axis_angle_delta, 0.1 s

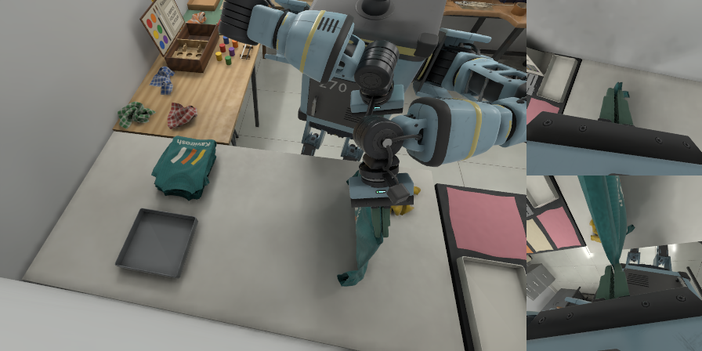R 269 106 1215, -22 28 -93, 18 -93 -32, 4. L 556 174 1207, 46 40 -79, 30 -91 -29, 3. Base. Camera 815 33 1741, -46 -23 -86, -40 92 -3

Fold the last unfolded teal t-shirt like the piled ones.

right position: 0.6 -2.3 -2.6; rotation: -0.97 -0.25 0.01 4.0; gripper: 0.3
left position: 0.6 -2.3 -2.6; rotation: -0.93 -0.13 -0.33 3.8; gripper: 0.3
base: 0.0 0.0 0.0
